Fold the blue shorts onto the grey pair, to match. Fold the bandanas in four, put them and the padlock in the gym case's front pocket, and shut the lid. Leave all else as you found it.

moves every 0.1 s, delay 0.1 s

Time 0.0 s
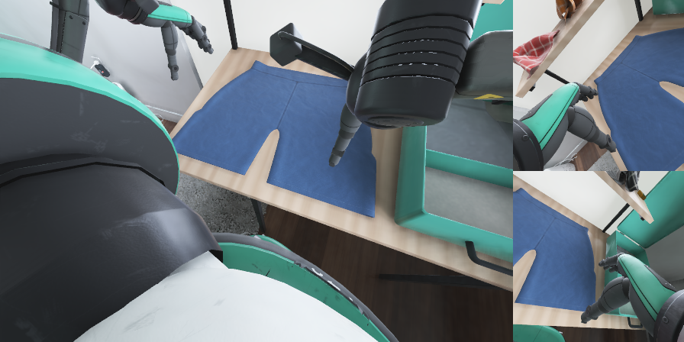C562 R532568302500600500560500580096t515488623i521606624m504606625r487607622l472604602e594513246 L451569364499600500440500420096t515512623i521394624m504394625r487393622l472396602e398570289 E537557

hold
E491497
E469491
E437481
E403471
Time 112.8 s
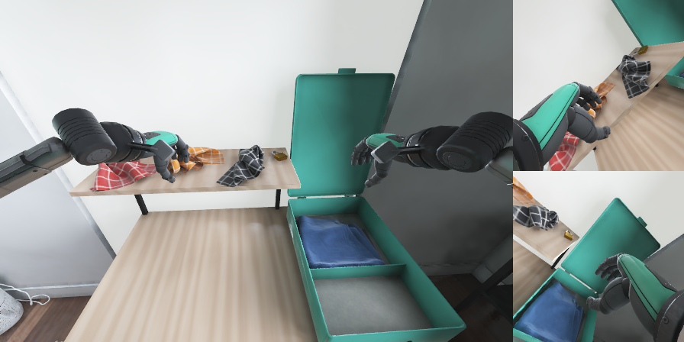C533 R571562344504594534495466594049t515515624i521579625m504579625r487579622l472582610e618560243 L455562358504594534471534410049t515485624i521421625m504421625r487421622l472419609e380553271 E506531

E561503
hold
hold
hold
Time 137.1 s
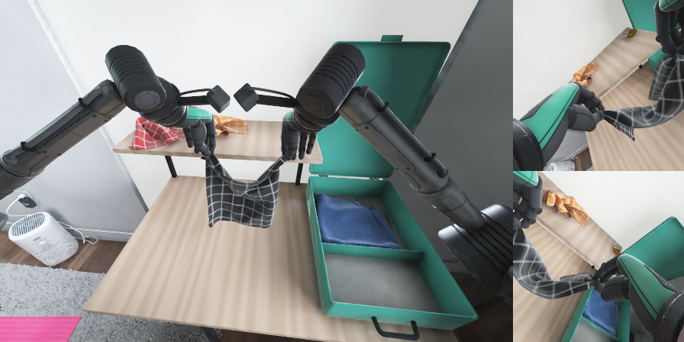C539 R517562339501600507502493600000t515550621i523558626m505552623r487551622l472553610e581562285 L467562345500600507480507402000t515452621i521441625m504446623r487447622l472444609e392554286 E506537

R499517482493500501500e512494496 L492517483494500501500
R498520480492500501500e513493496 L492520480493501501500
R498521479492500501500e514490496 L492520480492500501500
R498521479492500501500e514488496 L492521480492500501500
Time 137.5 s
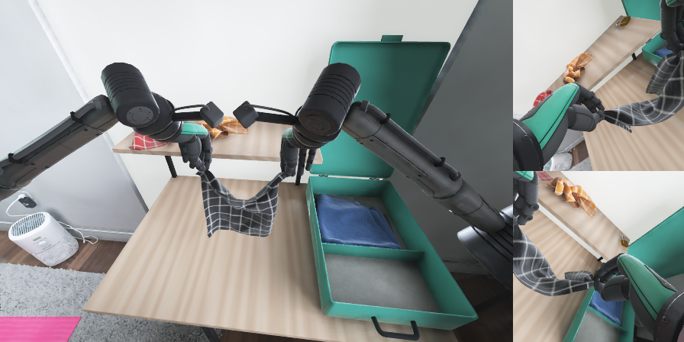C539 R516569332500600498502502600000t515550621i523558626m505552623r487551622l472553610e586560283 L464569338499600498480498402000t515452621i521441625m504446623r487447622l472444609e388555282 E506537

R499520479492500501500e511494495 L491521480492500501500
R498520479492500501500e507499495 L491520479492500500500
R497521479492499501500t503517491e506497496 L491520479492500500500
R498521479492500500500e506500496 L491521479492500501500
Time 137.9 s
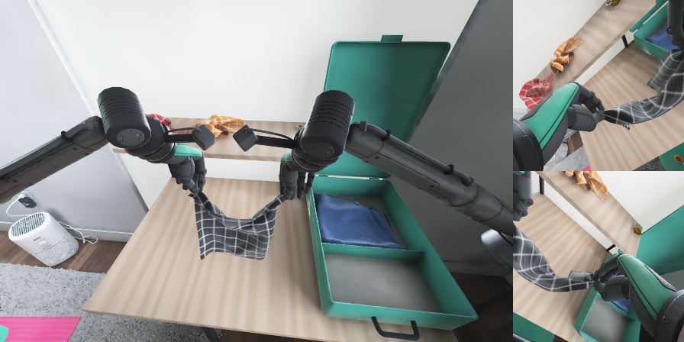C539 R515578323498599487502513599000t515550620i523558626m505552623r487551622l472553610e591557281 L460578330498599487480487403000t515452621i521441625m504446624r487447622l472444609e384555276 E506537

R499521479492500500500e504506495 L492521480492500501500
R498520480493500501500 L492520481493500501500
R498519481493500501500 L492519482493500501500
R499516484494500501500 L494516484494500501500
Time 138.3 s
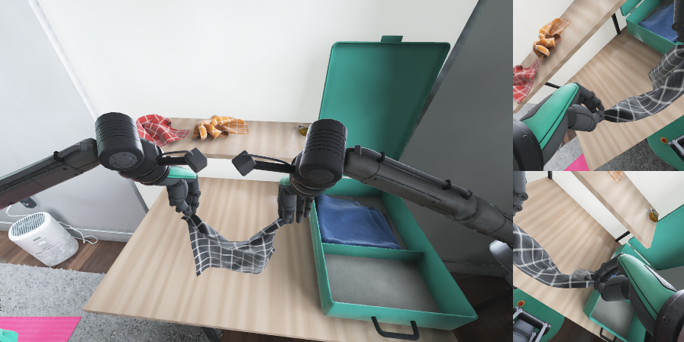C539 R514587314498597476502524597000t515550620i523558626m505552623r487551622l472553610e593559279 L457586321497597476480476405000t515452621i521441625m504446624r487447622l472444609e380554270 E506537

R499513488495500500500 L495512488495500500500
R499508493497500500500 L497507492497500500500
R499504496 L498504496
hold
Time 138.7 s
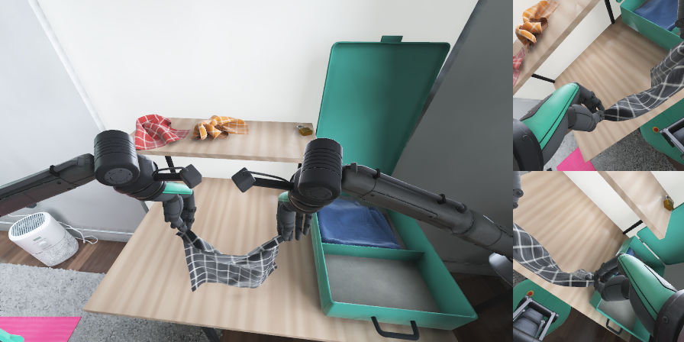C539 R514592309497595470502531595000t515550620i523558626m505552623r487551622l472553610e593562277 L454592315497595470480470407000t515451621i521441625m504446624r487447622l472444609e377552266 E506537

hold
hold
hold
hold
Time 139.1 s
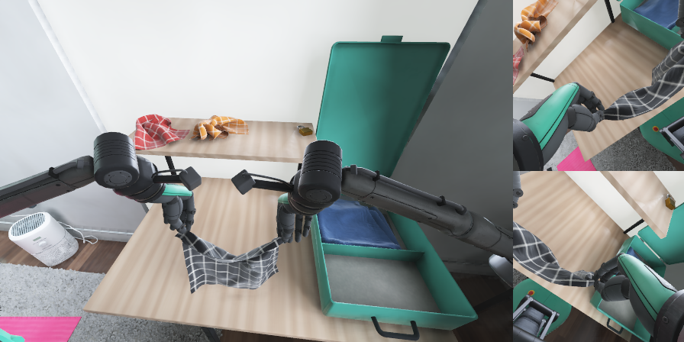C539 R514592308497595469502531595000t515550620i523558626m505552623r487551622l472553610e594562277 L454592315496595470481470407000t515451621i521441625m504446624r487447622l472444609e377552266 E506537

hold
hold
hold
hold
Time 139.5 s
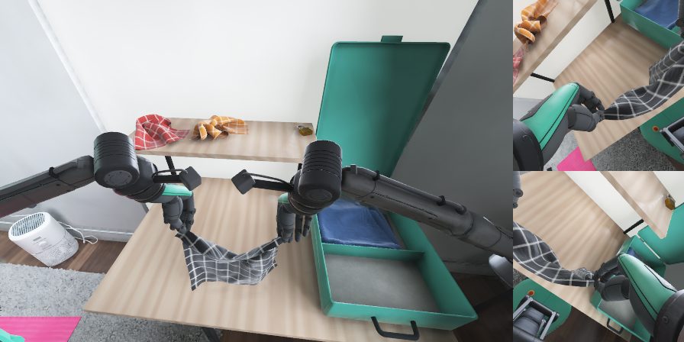C539 R514592308497595469502531595000t515550620i523558626m505552623r487551622l472553610e594562277 L454592315496595470481470407000t515451621i521441625m504446624r487447622l472444609e377552266 E506537

hold
hold
hold
hold
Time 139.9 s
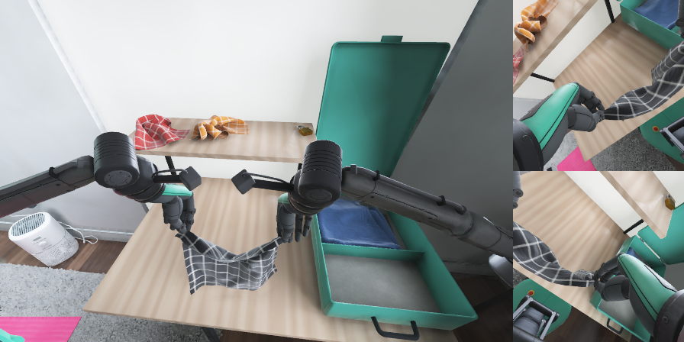C539 R514592308497595469502531595000t515550620i523558626m505552623r487551622l472553610e594562277 L454592315496595470481470407000t515451621i521441625m504446624r487447622l472444609e377552266 E506537

hold
hold
hold
hold
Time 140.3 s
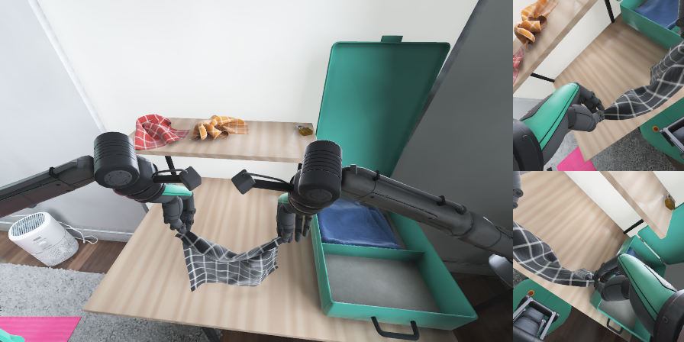C539 R514592308497595469502531595000t515550620i523558626m505552623r487551622l472553610e594562277 L454592315496595470481470407000t515451621i521441625m504446624r487447622l472444609e377552266 E506537

hold
hold
hold
hold
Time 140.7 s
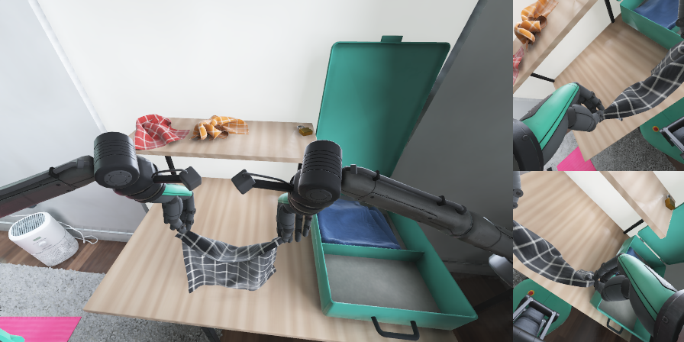C539 R514592308497595469502531595000t515550620i523558626m505552623r487551622l472553610e594562277 L454592315496595470481470407000t515451621i521441625m504446624r487447622l472444609e377552266 E506537

hold
hold
hold
hold
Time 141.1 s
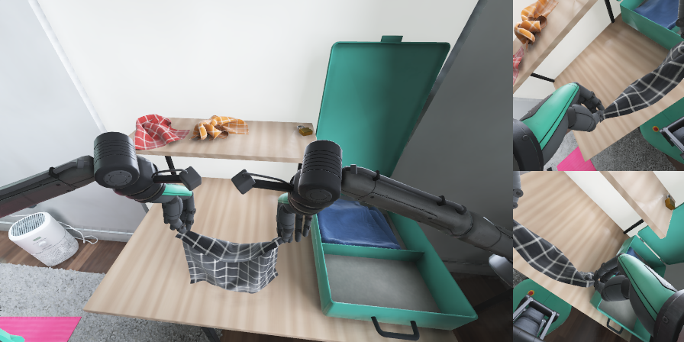C539 R514592308497595469502531595000t515550620i523558626m505552623r487551622l472553610e594562277 L454592315496595470481470407000t515451621i521441625m504446624r487447622l472444609e377552266 E506537

hold
hold
hold
hold
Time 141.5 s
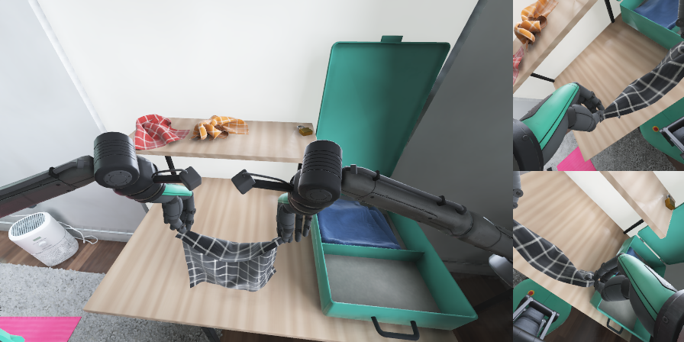C539 R514592308497595469502531595000t515550620i523558626m505552623r487551622l472553610e594562277 L454592315496595470481470407000t515451621i521441625m504446624r487447622l472444609e377552266 E506537

hold
hold
hold
hold
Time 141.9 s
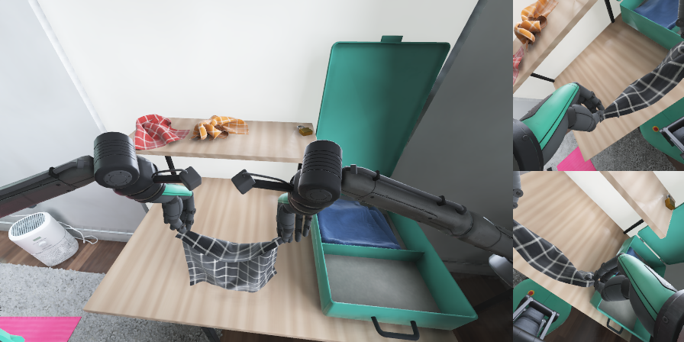C539 R514592308497595469502531595000t515551620i523558626m505552623r487551622l472553610e594562277 L454592315496595470481470407000t515451621i521441625m504446624r487447622l472444609e377552266 E506537

hold
R500500500 L500500500
R500501500 L500502500
R501504500 L499505500
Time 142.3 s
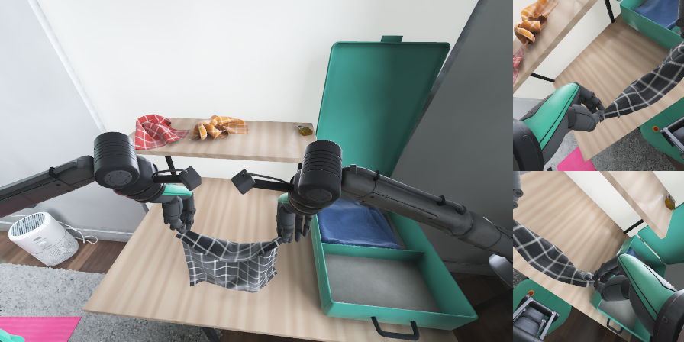C539 R514592308497595469502531595000t515551620i523558626m505552623r487551622l472553610e594562277 L454592315496595470481470407000t515451621i521441625m504446624r487447622l472444609e377552266 E506537

R501507501 L498507500
R501511501 L497510501
R501514502 L496513502
R502516503 L496516504
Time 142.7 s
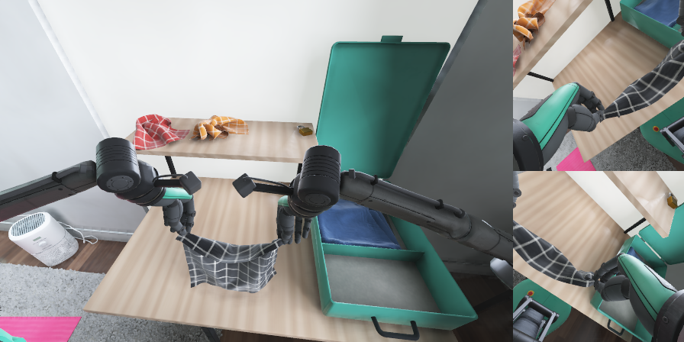C539 R514595309497595469502531595000t515551620i523558626m505552623r487551622l472553610e594563276 L454595315496595470480469407000t515451621i521441625m504446624r487447622l472444609e377552265 E506537

R502517505 L497518505
R502518509 L498519510
R502520514501500501500 L499520514
R502522519502500501500 L501521519501500500500
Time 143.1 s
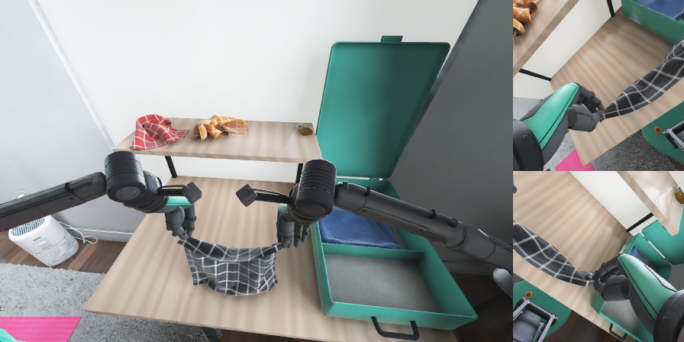C539 R515602311497595469502531595000t515551620i523558626m505552623r487551622l472553610e595566275 L452603318496595469481469407000t515451621i521441625m504446624r487447622l472444609e377554264 E506537

R503522523502500500500 L502522523502500500500
R503523525502500500500 L503523525503500499500
R503523526502500500500 L503523526
R502523526503500500500e495503503 L503523525502500500500
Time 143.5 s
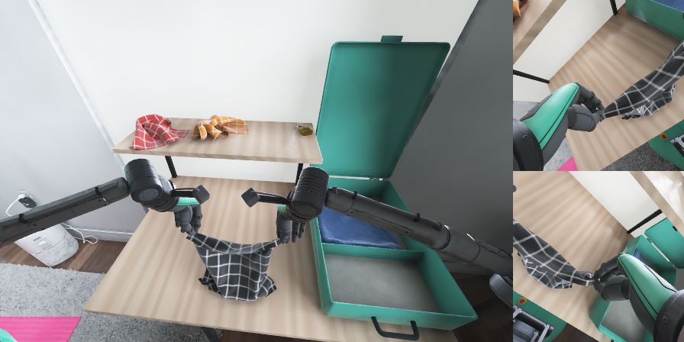C539 R516612320497596471501529596000t515551620i523558626m505552623r487551622l472553610e594568274 L453612327497596471480471406000t515451621i521441625m504446624r487447622l472444609e380560267 E506537

R502523526e494502504 L503523526503500500500e512513511
R503523526503500500500 L503524526503500500500e512512510
R503522526 L503522527503500500500e514512511
R502523526502501500500 L503523526
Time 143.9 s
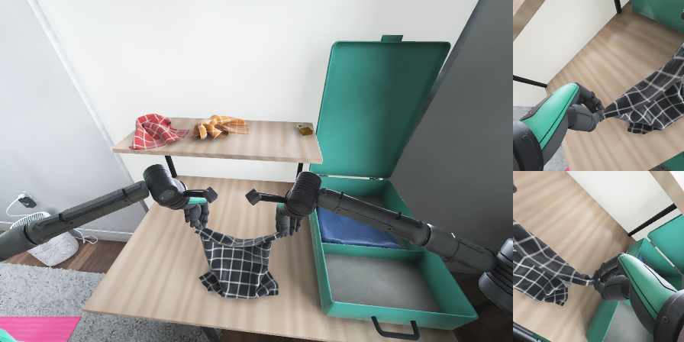C539 R517621331497596474501526596000t515550620i523558626m505552623r487551622l472553610e591569275 L454622338497596474480474406000t515451621i521441625m504446624r487447622l472444609e386566272 E506537

R502524526502501500500 L503523526503500500500
R502523526503500500500 L503523526
R503523526503500499500 L503523526503500500500
R503522526503500499500 L503522526503500499500
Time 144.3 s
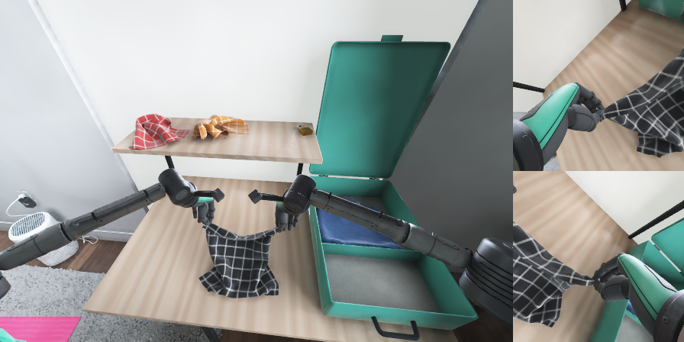C539 R518631342497597476502524597000t515550620i523558626m505552623r487551622l472553610e586572277 L455632349497597476480476405000t515452621i521441625m504446624r487447622l472444609e392571276 E506537

R503522526504500500500 L503522526504500499500
R503521527505500500500 L503520527505500500500
R502520527506501500500 L504520528506500500500
R502518528508500499500 L504518529508500499500
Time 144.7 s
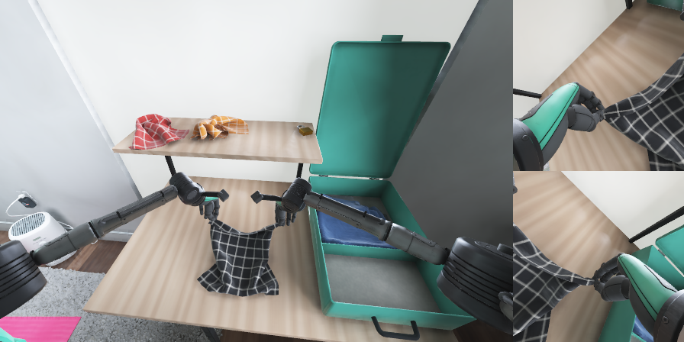C539 R520641353498598480502520598000t515550620i523558626m505552623r487551622l472553610e580574279 L456641360498598480480480404000t515452621i521441625m504446624r487447622l472444609e400576280 E506537

R502518529509500499500 L503518529509499499500
R502517529509500499500 L503517529509499499500
R502517528509500500500e480501506 L504517529509500499500
R503517528509500500500 L504516528509500499500
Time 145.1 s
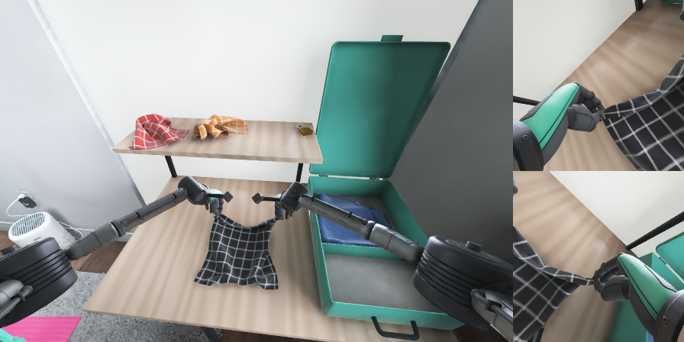C539 R521649366499600491502509600000t515550620i523558626m505552623r487551622l472553610e572576281 L458649373499600490480490402000t515452621i521441625m504446624r487447622l472444609e408580284 E506537

R503515527509501500500 L503515526509500499500
R502513521507501499500 L502512521508500499500
R500509516506500499500 L501509516506500499500
R500505510 L501505510
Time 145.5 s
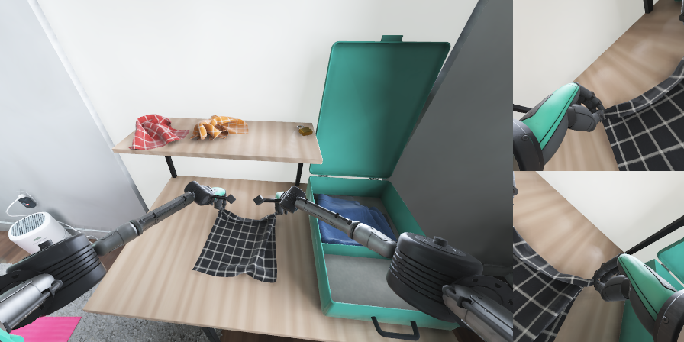C539 R522656377500600501502499600000t515550620i523558626m505552623r487551622l472553610e562576283 L459656383500600501480501402000t515452621i521441625m504446624r487447622l472444609e417582287 E506537

R500502505502500500500 L501502506502500500500
hold
R500500501
hold
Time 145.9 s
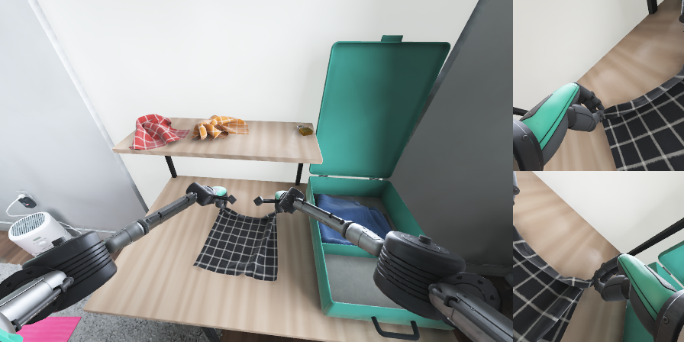C539 R523657380501600505502495600000t515550620i523558626m505552623r487551622l472553610e558576284 L459657387501600505480505402000t515452621i521441625m504446624r487447622l472444609e420582288 E506537

hold
R500499499
R500498499501500500500 L499499499
R501497497 L499496498501500500500
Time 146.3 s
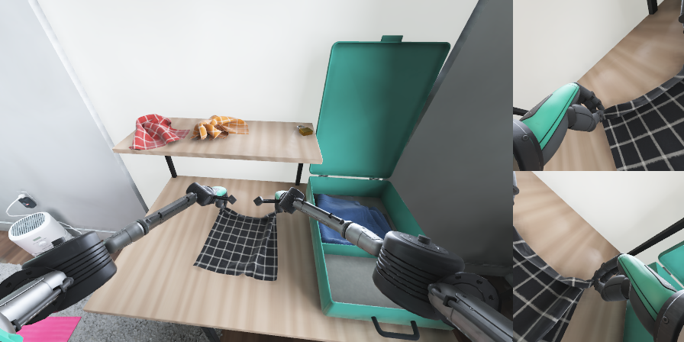C539 R523657380501600505502495600000t515550620i523558626m505552623r487551622l472553610e558576284 L459657387501600505480505402000t515452621i521441625m504446624r487447622l472444609e420582288 E506537

R502494495502500500500 L498494498502500500500
R503491492502501500500 L496491496503500499500
R502489489503501500500 L495488493503499499500e481498492
R500486485503501500500 L495486488503500499500
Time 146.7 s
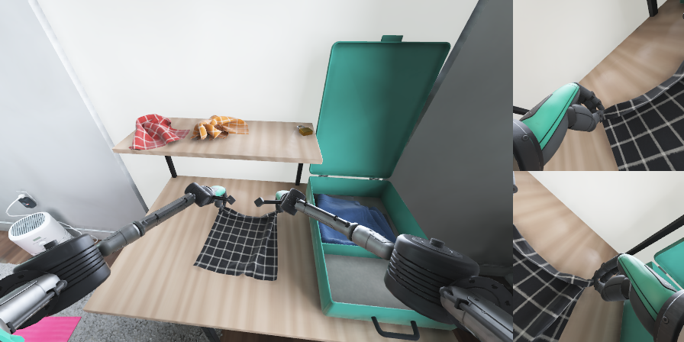C539 R523655378501600507502493600000t515550620i523558626m505552623r487551622l472553610e563577282 L458655386501600507480507402000t515452621i521441625m504446624r487447622l472444609e417582287 E506537

R498484481503501500500 L495484484503500500500
R496482478503501500500 L494483481503500500500
R495482476504501500500e523500491 L494482479503501499500
R495481475504501500500 L494481478504501499500
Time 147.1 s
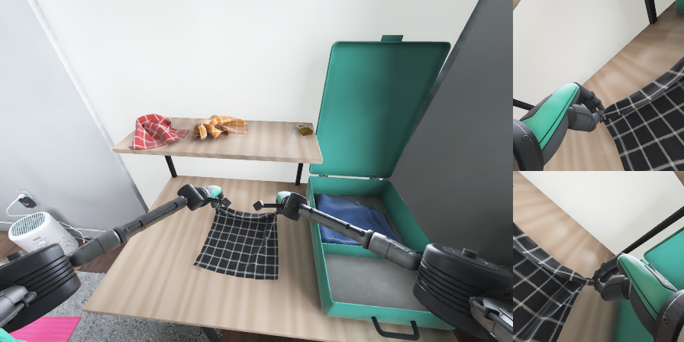C539 R522648371501599512504488599000t515550620i523558626m505552623r487551622l472553610e574579278 L456649380501599512480512403000t515452621i521441625m504446623r487447622l472444609e407581281 E506537

R495481475503501500500 L495481477504501499500
R495483475503501500500 L495483477503500499500
R494486476503501500500 L495486478503500500500
R494491475504501500500 L494491478504501500500
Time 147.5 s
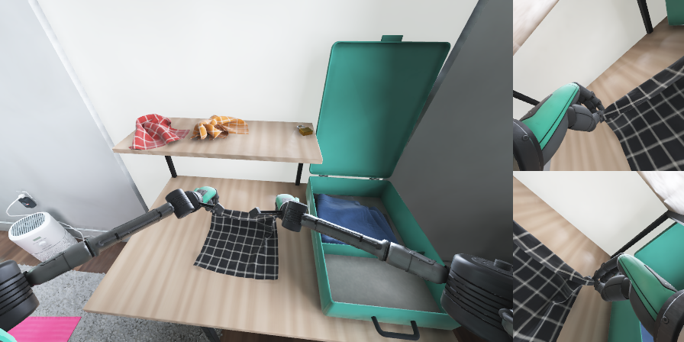C539 R520641361502598518505482598000t515550620i523558626m505552623r487551622l472553610e582579274 L454641371502598518480518404000t515451621i521441625m504446623r487447622l472444609e397580273 E506537

R494497475504501500500 L494497477504501500500
R494505474504501500500e505506490 L494505477504501499500
R494511474504501500500e503507490 L495511476504501499500
R494515474504501499500 L494515476504501499500
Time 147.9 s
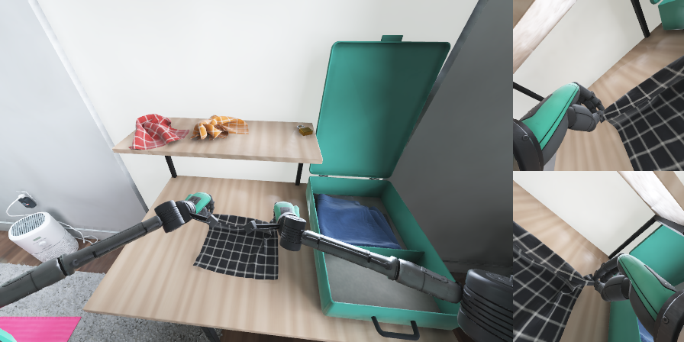C539 R518639351502597524507476597000t515550620i523558626m505552623r487551622l472553610e585581269 L451639362503597524479524405000t515451621i521441625m504446623r487447622l472444609e390579265 E506537

R494517474504501499500 L494517476504501500500
R493516474505501500500 L495516476504501500500e493502480
R494516474505501500500 L495516475504501500500e494503480
R494516474505501500500 L495516477505501499500e496504478
